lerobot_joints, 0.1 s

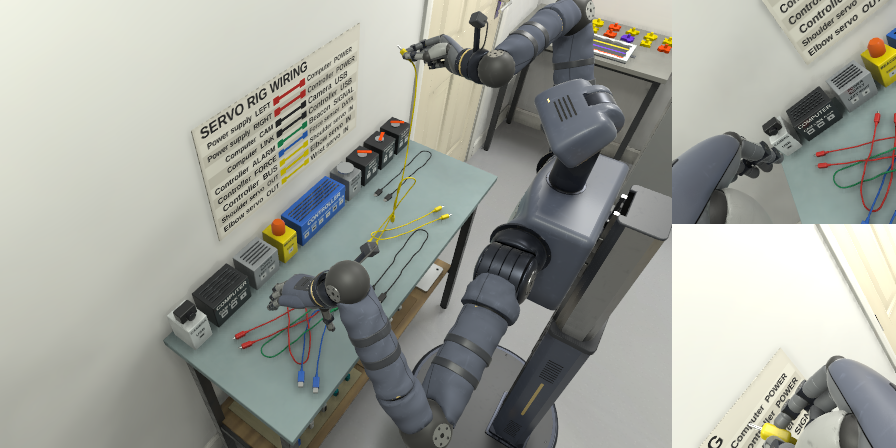R joints 154 23 -101 115 -104 98 -3, 475 -62 603, 89 34 -30, 35 -94 0, 0, tips 17 36 123, 16 58 124, 7 45 63, -10 43 56, -22 42 51. L joints -9 68 56 118 81 -104 10, 365 489 322, 0 0 -100, -100 0 0, 96, tips 15 12 123, 21 -106 124, 4 -106 125, -13 -107 122, -28 -104 102. Torso joints 704. Base. Camera -2 913 1172, 39 -56 -73, -82 -57 0
{"right_j1.pos": 154.5, "right_j2.pos": 23.3, "right_j3.pos": -100.8, "right_j4.pos": 114.8, "right_j5.pos": -104.3, "right_j6.pos": 97.8, "right_j7.pos": -2.6, "right_grip.pos": 0, "right_thumb_x.pos": 16.5, "right_thumb_y.pos": 36.5, "right_thumb_z.pos": 122.8, "right_index_x.pos": 16.0, "right_index_y.pos": 58.1, "right_index_z.pos": 124.0, "right_middle_x.pos": 6.5, "right_middle_y.pos": 44.6, "right_middle_z.pos": 63.1, "right_ring_x.pos": -10.3, "right_ring_y.pos": 43.2, "right_ring_z.pos": 56.0, "right_little_x.pos": -21.9, "right_little_y.pos": 41.7, "right_little_z.pos": 51.2, "left_j1.pos": -9.0, "left_j2.pos": 68.4, "left_j3.pos": 56.4, "left_j4.pos": 118.3, "left_j5.pos": 80.7, "left_j6.pos": -104.1, "left_j7.pos": 10.2, "left_grip.pos": 100, "left_thumb_x.pos": 15.0, "left_thumb_y.pos": 12.0, "left_thumb_z.pos": 123.1, "left_index_x.pos": 21.1, "left_index_y.pos": -105.7, "left_index_z.pos": 124.2, "left_middle_x.pos": 4.0, "left_middle_y.pos": -106.2, "left_middle_z.pos": 125.3, "left_ring_x.pos": -12.6, "left_ring_y.pos": -106.9, "left_ring_z.pos": 121.5, "left_little_x.pos": -28.2, "left_little_y.pos": -104.4, "left_little_z.pos": 102.2, "t1.pos": 704.1, "forward.pos": 0.0, "left.pos": 0.0, "turn_left.pos": 0.0}

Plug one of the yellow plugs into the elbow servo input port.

{"right_j1.pos": 155.2, "right_j2.pos": 24.0, "right_j3.pos": -100.0, "right_j4.pos": 112.7, "right_j5.pos": -104.7, "right_j6.pos": 96.8, "right_j7.pos": -6.0, "right_grip.pos": 0, "right_thumb_x.pos": 18.5, "right_thumb_y.pos": 60.5, "right_thumb_z.pos": 112.8, "right_index_x.pos": 21.0, "right_index_y.pos": 33.0, "right_index_z.pos": 111.9, "right_middle_x.pos": 6.5, "right_middle_y.pos": 44.6, "right_middle_z.pos": 63.0, "right_ring_x.pos": -10.6, "right_ring_y.pos": 42.6, "right_ring_z.pos": 56.5, "right_little_x.pos": -21.5, "right_little_y.pos": 41.7, "right_little_z.pos": 51.2, "left_j1.pos": -9.1, "left_j2.pos": 68.4, "left_j3.pos": 56.4, "left_j4.pos": 118.3, "left_j5.pos": 80.7, "left_j6.pos": -104.1, "left_j7.pos": 10.1, "left_grip.pos": 100, "left_thumb_x.pos": 15.0, "left_thumb_y.pos": 12.0, "left_thumb_z.pos": 123.1, "left_index_x.pos": 21.1, "left_index_y.pos": -105.7, "left_index_z.pos": 124.2, "left_middle_x.pos": 4.0, "left_middle_y.pos": -106.2, "left_middle_z.pos": 125.3, "left_ring_x.pos": -12.6, "left_ring_y.pos": -106.9, "left_ring_z.pos": 121.5, "left_little_x.pos": -28.2, "left_little_y.pos": -104.4, "left_little_z.pos": 102.2, "t1.pos": 704.0, "forward.pos": 0.0, "left.pos": 0.0, "turn_left.pos": 0.0}
